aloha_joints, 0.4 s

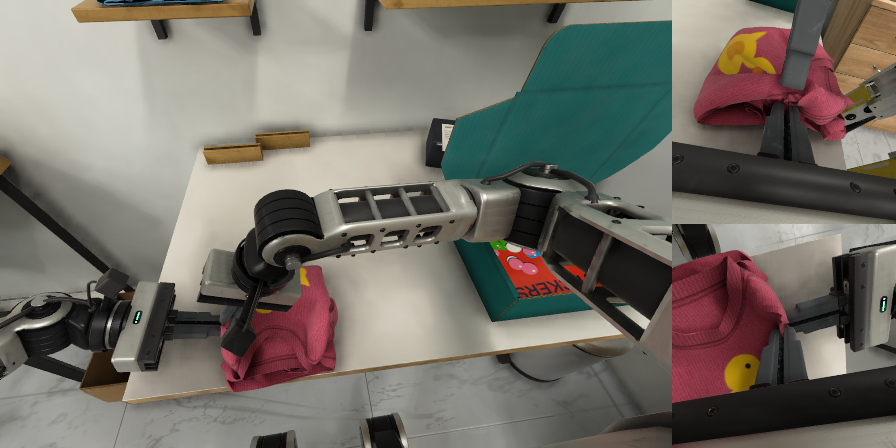R joints 63 14 -86 113 -119 67 -82, 302 117 847, 1 50 -86, 1 86 50, 2. L joints 16 67 -54 109 -42 47 -103, 301 141 811, -1 -94 -35, -100 1 0, 4. Torso joints 379. Base. Head -8 50. Camera 116 -11 1247, 64 -9 -77, -14 -99 0
[0.277, 1.178, -0.937, 1.905, -0.729, 0.812, -1.806, 0.03, 1.101, 0.246, -1.505, 1.966, -2.082, 1.169, -1.438, 0.02, 0.379, 0.000, 0.000, 0.000, -0.139, 0.874]

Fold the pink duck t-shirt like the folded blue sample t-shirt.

[0.275, 1.148, -0.952, 1.929, -0.754, 0.775, -1.786, 0.00, 1.064, 0.312, -1.482, 2.015, -2.099, 1.084, -1.463, 0.00, 0.379, 0.000, 0.000, 0.000, -0.139, 0.874]
